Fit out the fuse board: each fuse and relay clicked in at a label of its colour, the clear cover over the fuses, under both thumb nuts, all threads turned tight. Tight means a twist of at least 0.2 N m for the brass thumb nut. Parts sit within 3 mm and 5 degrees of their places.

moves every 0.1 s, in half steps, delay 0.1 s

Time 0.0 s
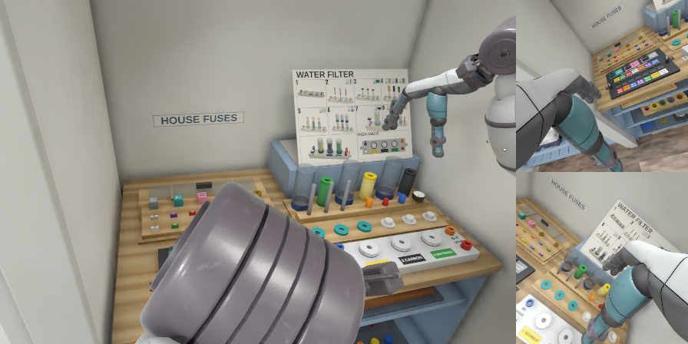C532 R591577425500600500458500591119t521486652i530630654m506630655e665612370 L490589304499600500543501410119t522514652i530370654m506370654e457592191

hold
B504501500
B513504500
B527509500
B540513500
B552517500
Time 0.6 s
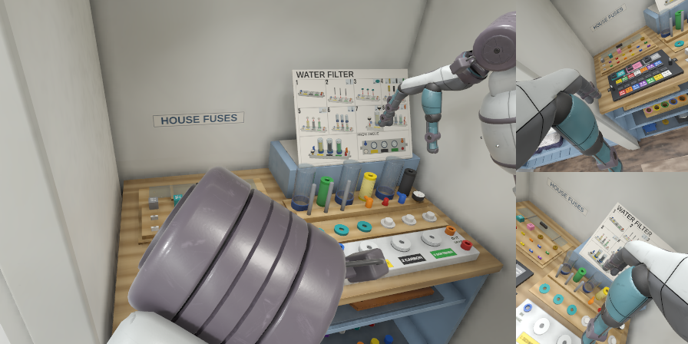C532 R588576429499600500458499591119t521486652i530630654m506630655e662612373 L486588308499600501543502410119t522514652i530370654m506370654e453592195

B559519500
B563520500
B562520500
B559519500
B552517500
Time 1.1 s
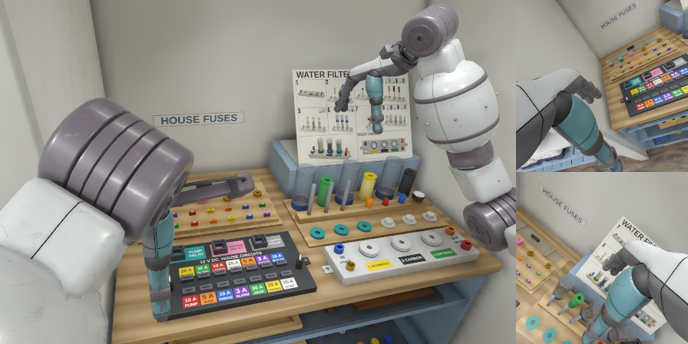C532 R564578453500600500458500591119t521486652i530630654m506630655e641612396 L463589333499600500543501410119t522514652i530370654m506370654e432592217

B543514500
B531510500
B517505500
hold
hold
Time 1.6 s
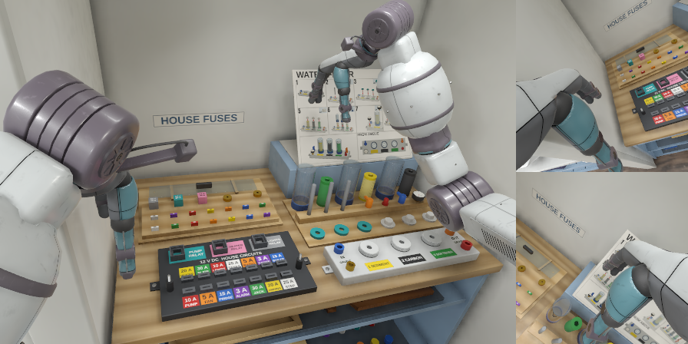C532 R551578467500600499458501591119t521486652i530630654m506630655e626611411 L450589347500600500543500410119t522514652i530370654m506370654e418592232

hold
hold
hold
hold
hold
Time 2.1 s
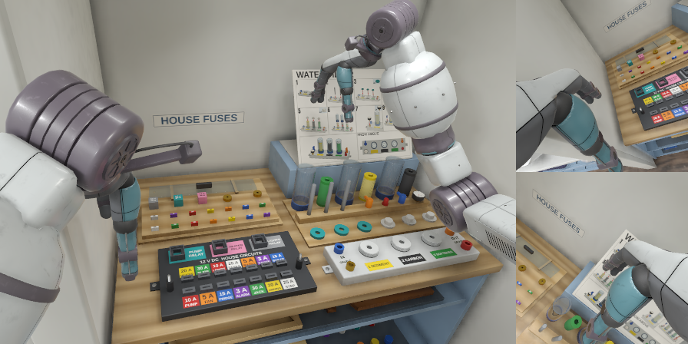C532 R553578466500600500458500591119t521486652i530630654m506630655e627612411 L451589345499600500543501410119t522514652i530370654m506370654e418592232

hold
hold
hold
R498500500 L498500500
R500486500e502486500 L500488500e501498506
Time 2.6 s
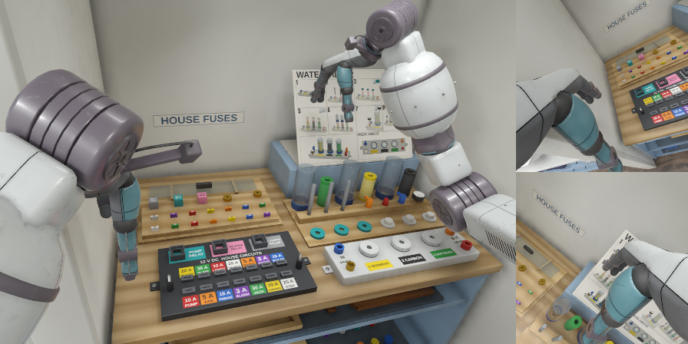C532 R553577466500600500458500591119t521486652i530630654m506630655e627612411 L452589345499600501543501410119t522514652i530370654m506370654e418592232

R501464498e500468498 L502468500e503488512
R501444498502500501500e495452495 L502450500502500501500e503476514
R501444498e490452492 L501444498e503470514
R500450500e488456491 L500448498e503468514
R499464502e487464489 L498462500e504470507
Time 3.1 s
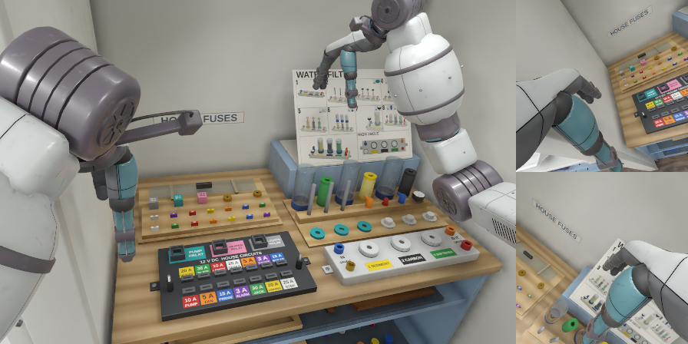C532 R553566465499600501458499591119t521486652i530630654m506630655e626603410 L452578345499600502543502410119t522514652i530370654m506370654e418588235

R499486504498500499500e493480485 L499484502498500499500e506478499
R499504502 L499500502e504494499
Le502500501
L500504500
R500492500
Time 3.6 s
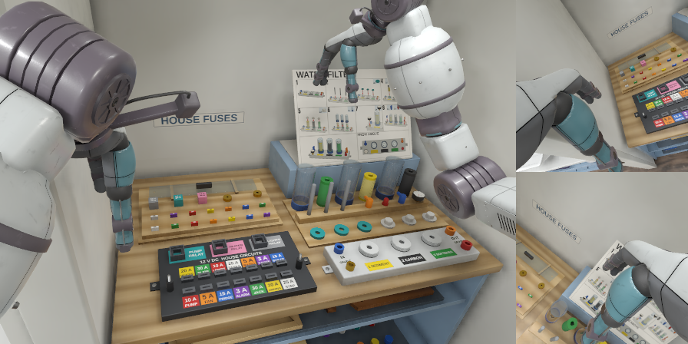C532 R553565466500600499458501591119t521486652i530630654m506630655e624599408 L451576345500600500543501410119t522514652i530370654m506370654e419585235

hold
Rm500499500
Ri497500500m500482500
Ri494500500m500450485
Ri493500499m502433457
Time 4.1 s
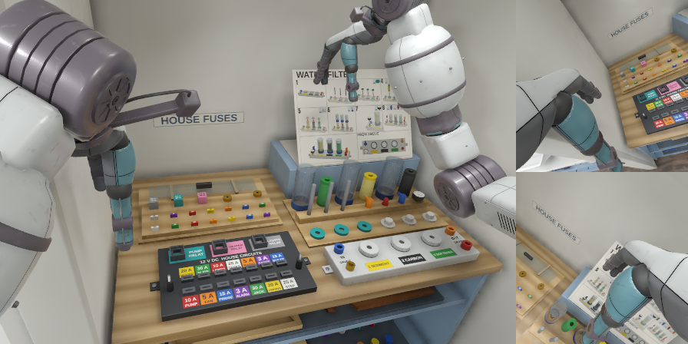C532 R553564466500600500458500591118t521486652i528629654m506620655e624599408 L452575345500600501543501410119t522514652i530370654m506370654e419584235

Ri494500499m503445442
Rm503474455
Ri499500500
Rm500499493
hold
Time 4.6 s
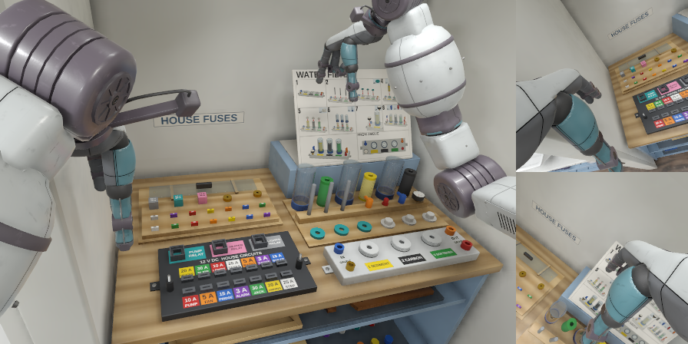C532 R553564466500600500458500591085t521486652i521629653m509555595e624599408 L452575345500600501543501410119t522514652i530370654m506370654e419584235

hold
R493500496t500501500i500494501 L501488506505504503500
R487500489500502502500t500504501i500489502e498500500 L500474510510506506500
R477500479t500507501i500487501e500498500 L501460512515508511500
R470502470500502502500t500509501i500488501e502494501 L500454510517510512500
R460502462499502502500t500511500i500489500e499492502 L499452506518508514500
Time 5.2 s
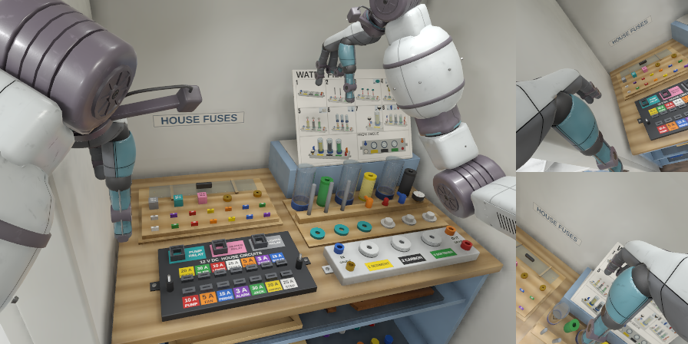C532 R550564464499600500458500591076t522490653i522619654m508555593e624599408 L451571347496600507540508409119t522514652i530370654m506370654e419584236

R454504453499502502500t500511500i500490500e497492503 L496456501516506515500
R444506445499504504500t500511500i500490495e492490502 L495462495511504514500
R437508439t500511500i501490489e488490501 L492470492507502513500
R429512434501502504500t500510499i502490485e482492500 L492480492502500510500
R427516431501502504500t500510492i502491485e475494500 L492488492502498508500
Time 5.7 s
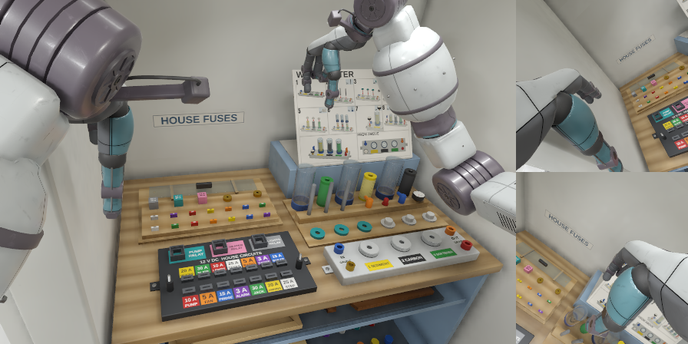C532 R537565451497600500461499592050t522507653i522600650m508555593e622596408 L450560348484597518534523409119t522514652i530370654m506370654e419581234

R427522431499504504500t502511484i502491491e473494500 L495494495
R429528430t502510482i501496496e486482503
R431534432499504504500t501508487i500497499e502468508
R433536433i500496500e509456512
R436546437499504504500t500503498e509454512
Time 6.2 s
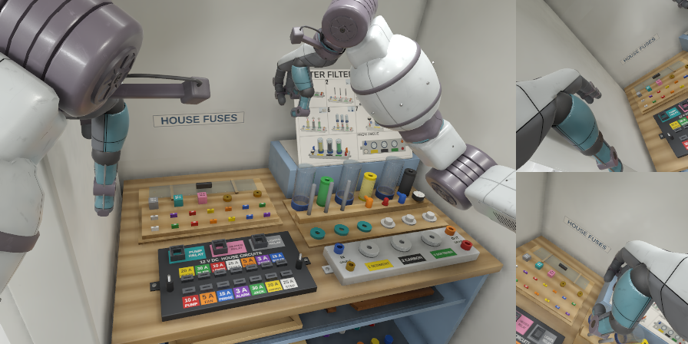C532 R518571434495600501464497593028t524523635i525589635m508555593e618592409 L449558347481596519534525409119t522514652i530370654m506370654e419580233

R437550439497504505500e507450511
R437556441497504507500t500502500e502456508
R442564444t500504500e488486501
R447574449499502504500t500502500i500498499e474522494
R450576454499502506500t501505499i501495498m500500497e468544487 L500500500
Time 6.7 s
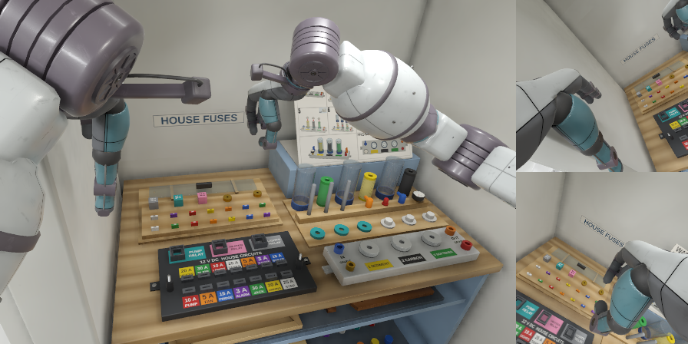C532 R502585419491600501467497594022t524528633i525586635m508555593e618582411 L449558347481596519534525409119t522514652i530370654m506370654e419580233

R456580459499504504500t501500500i500501500m500499500e472550486
R463578465499504504500t500501500m500500501e478548485
R470576470e484546485
R478570476501502504500e493542487
R484562483501502504500e495538489
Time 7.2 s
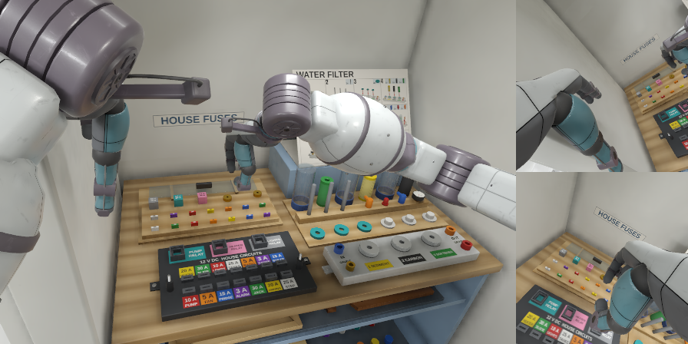C532 R492605409488599500470496595019t524530633i525586635m508554593e611593408 L449558347481596519534525409119t522514652i530370654m506370654e419580233

R487554487499504504500e498534490
R490544490
R492536492500502502500
R495528495500502502500
R497520497
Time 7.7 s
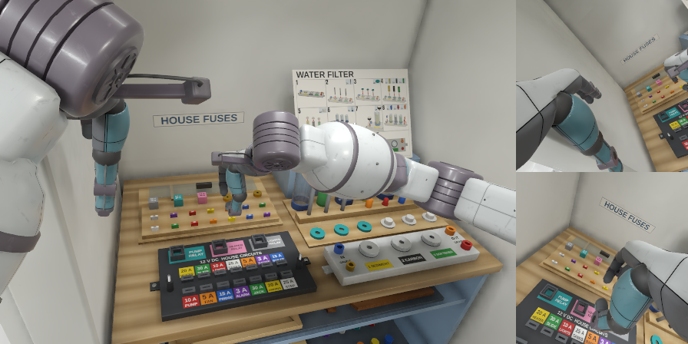C532 R488618406486599501472495596019t524531633i525586635m508555593e610601405 L449558347481596519534525409119t522514652i530370654m506370654e419580233

R500508498
R500502500500500502500
R500500500
hold
R500500500
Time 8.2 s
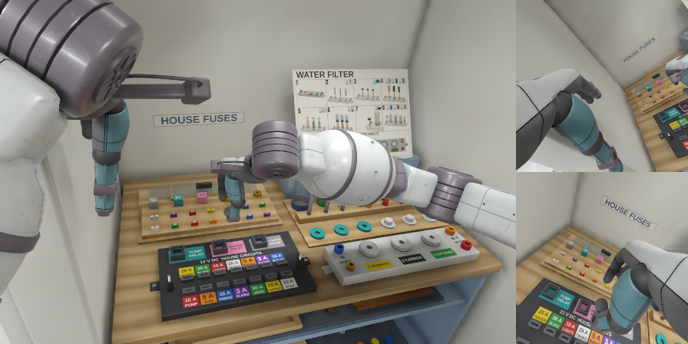C532 R488620405484599501473495596019t524531633i525586635m508555593e610603404 L449558347481596519534525409119t522514652i530370654m506370654e419580233

R496500509
R492500520
R488500536
R482502547e495488503
R476504563e493484504
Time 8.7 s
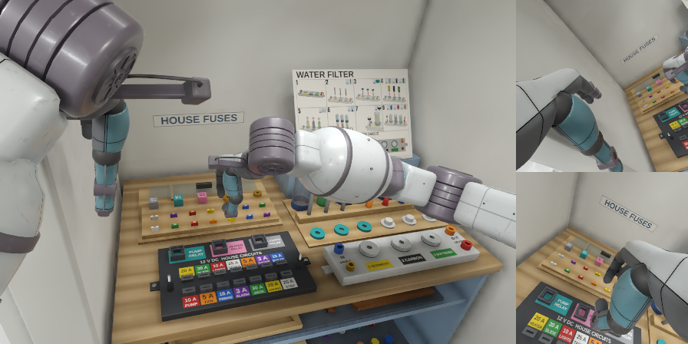C532 R486620410485599501473495596019t524531633i525586635m508555593e610603405 L449558346481596519534525409119t522514652i530370654m506370654e419580233

R472504574e488484503
R467508588e484488500
R464514594500502502500e479488499
R463520597e475490498
R462524595e472492496
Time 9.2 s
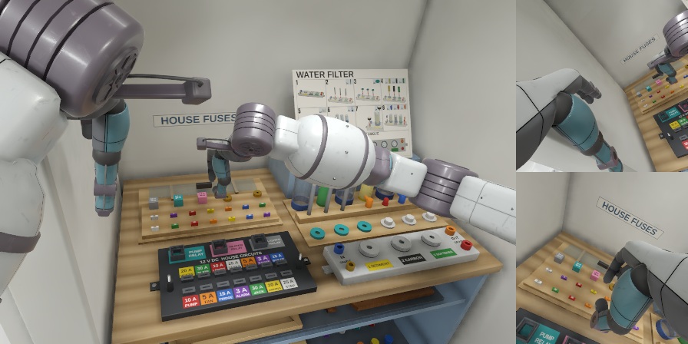C532 R478623431485599500473496596019t524531633i525586635m508555593e606599405 L449558347481596519534525409119t522514652i530370654m506370654e419580233

R464534594e468496493
R465542590e469500491
R469554579
R474560566502502501500
R480564548
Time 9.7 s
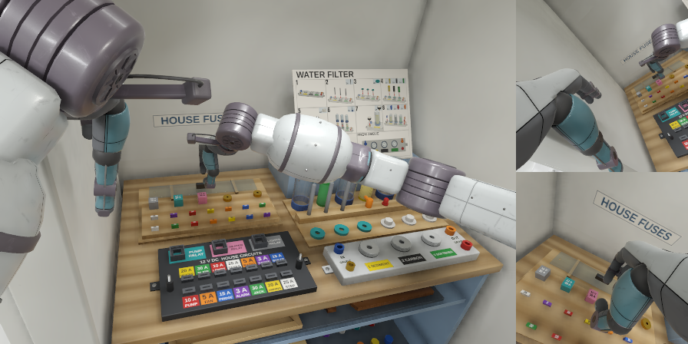C532 R470633453485599500473496596019t524531633i525586635m508555593e598598403 L449558347481596519534525409119t522514652i530370654m506370654e419580233

R487562532
R494554518
R498544509e499514494
R499534502
R498524500
